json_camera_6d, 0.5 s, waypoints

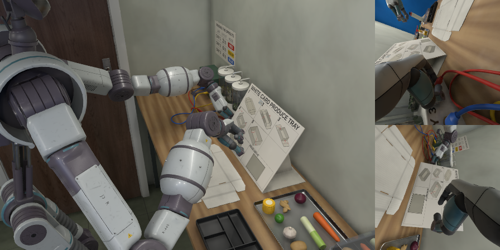R 206 80 1241, 72 61 33, 12 -57 81, 16, tips 24 33 134, 26 84 135, 9 54 93. L 221 -34 1717, 61 64 47, -15 -49 86, 3, tips 30 -41 133, 27 -73 135, 9 -56 78. Base. Camera 1730, -6 -85 -53
{"right": {"position": [0.206, 0.080, 1.241], "rotation": [-0.685, 0.548, 0.480, 0.115, -0.569, 0.814], "gripper": 0.016, "thumb": [0.024, 0.033, 0.134], "index": [0.026, 0.084, 0.135], "middle": [0.009, 0.054, 0.093]}, "left": {"position": [0.221, -0.034, 1.717], "rotation": [-0.780, 0.593, 0.200, -0.150, -0.488, 0.860], "gripper": 0.003, "thumb": [0.030, -0.041, 0.133], "index": [0.027, -0.073, 0.135], "middle": [0.009, -0.056, 0.078]}, "base": [0.000, 0.000, 0.000]}

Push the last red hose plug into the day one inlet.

{"right": {"position": [0.207, 0.081, 1.241], "rotation": [-0.687, 0.546, 0.480, 0.116, -0.569, 0.814], "gripper": 0.016, "thumb": [0.024, 0.033, 0.134], "index": [0.026, 0.083, 0.135], "middle": [0.009, 0.054, 0.093]}, "left": {"position": [0.224, -0.033, 1.716], "rotation": [-0.783, 0.587, 0.203, -0.145, -0.490, 0.859], "gripper": 0.007, "thumb": [0.031, -0.037, 0.133], "index": [0.027, -0.077, 0.135], "middle": [0.009, -0.056, 0.078]}, "base": [0.000, 0.000, 0.000]}
